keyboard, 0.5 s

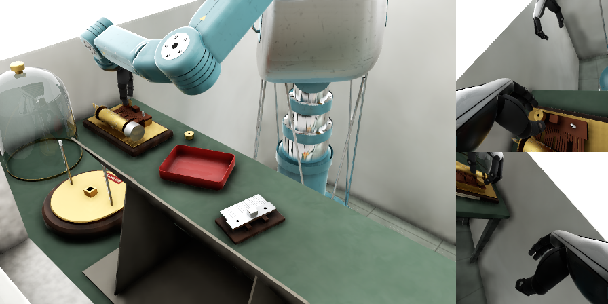R -69 522 1274, 0 100 0, -98 0 22, 55, tips 15 12 124, 21 82 126, 4 82 125. L -272 534 1026, 0 100 -1, 10 -1 -100, 31, tips 15 -24 124, 24 -70 125, 7 -70 125. Base. Camera 617, -1 57 82, 100 1 0

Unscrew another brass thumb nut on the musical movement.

L> f3 e53 x1
